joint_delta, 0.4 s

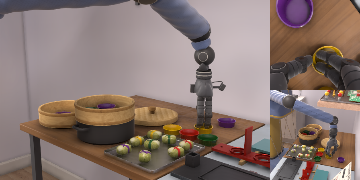R joints 99 38 -123 70 -66 15 -109, 921 -436 28, 0 0 -100, -61 -79 0, 5, tips 0 -15 176, 15 12 178, -15 13 178. Torso joints 668. Base. Camera -120 -1376 471, 59 78 -22, 80 -60 -1

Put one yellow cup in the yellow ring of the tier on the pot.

R548519509550463503494495t500511495i500492497m500491496 B500500500
